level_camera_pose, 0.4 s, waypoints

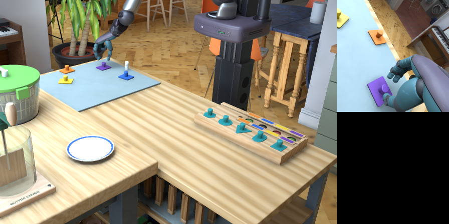R -292 686 1896, 0 100 0, -99 0 17, 31, tips 15 24 124, 24 70 125, 7 70 126, -10 40 66, -21 39 60. Base. Camera 751, 2 46 89, 100 -4 0
R427672724500600500401500517031t500500500i500500500m500500500r500500500l500500500 B500500500

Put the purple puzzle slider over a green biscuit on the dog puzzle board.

R427678724500600500402500518019t500505500i500494500m500491500
